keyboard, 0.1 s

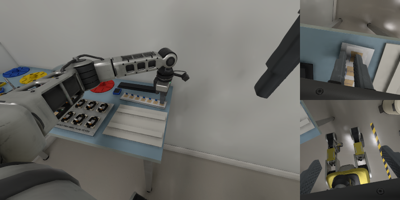R 184 73 81, 0 100 0, 91 0 -42, 110. L 63 383 424, 0 100 0, -31 0 -95, 15. Base. Head 25 42. Camera 407, 0 67 74, 100 0 0

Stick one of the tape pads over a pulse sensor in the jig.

L> w1 x15
